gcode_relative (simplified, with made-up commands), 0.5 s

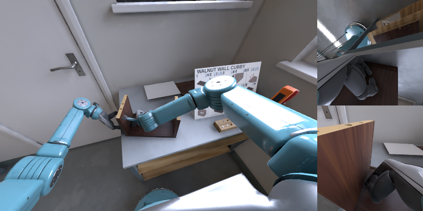R 521 33 807, 11 56 -82, 92 -37 -13, 0, tips 21 44 80, 18 45 123, 6 43 74. L 538 59 833, 12 -98 -18, 67 -6 74, 8, tips 17 -30 106, 18 -63 107, 6 -43 74. Base. Head -16 48. Camera 155 -21 1331, 65 -18 -74, -27 -96 0

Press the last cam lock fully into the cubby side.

T1 G91 G1 X0.1 Y-1.2 Z1.2
T1 M100 (index) -1.1 2.2 0.7
T2 G91 G1 X0.2 Y0.8 Z0.0 A0.0 B0.0 C0.0 S9.9
T2 M100 (index) -1.0 -0.2 0.3
